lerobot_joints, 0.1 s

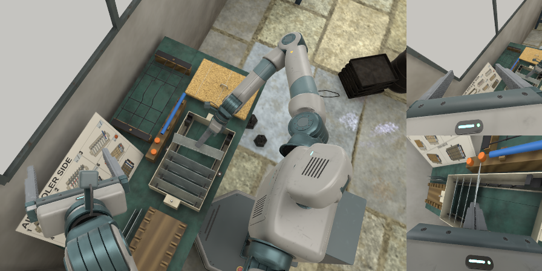R joints 51 71 -91 133 -133 32 75, 420 -200 121, 29 58 -76, 5 -80 -60, 1. L joints -11 139 49 94 -42 56 -10, 575 197 848, 66 -44 -61, -69 -68 -25, 128. Torso joints 922. Base. Camera 308 267 1460, 8 -36 -93, -92 -39 7
{"right_j1.pos": 50.9, "right_j2.pos": 70.9, "right_j3.pos": -91.0, "right_j4.pos": 133.3, "right_j5.pos": -132.9, "right_j6.pos": 31.9, "right_j7.pos": 75.3, "right_grip.pos": 1, "left_j1.pos": -10.5, "left_j2.pos": 139.2, "left_j3.pos": 49.2, "left_j4.pos": 94.2, "left_j5.pos": -42.4, "left_j6.pos": 56.3, "left_j7.pos": -10.3, "left_grip.pos": 100, "t1.pos": 922.4, "forward.pos": 0.0, "left.pos": 0.0, "turn_left.pos": 0.0}

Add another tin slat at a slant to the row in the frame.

{"right_j1.pos": 48.2, "right_j2.pos": 72.2, "right_j3.pos": -91.4, "right_j4.pos": 131.7, "right_j5.pos": -137.2, "right_j6.pos": 28.7, "right_j7.pos": 80.7, "right_grip.pos": 0, "left_j1.pos": -10.6, "left_j2.pos": 139.2, "left_j3.pos": 49.2, "left_j4.pos": 94.3, "left_j5.pos": -42.6, "left_j6.pos": 56.1, "left_j7.pos": -10.3, "left_grip.pos": 100, "t1.pos": 923.5, "forward.pos": 0.0, "left.pos": 0.0, "turn_left.pos": 0.0}
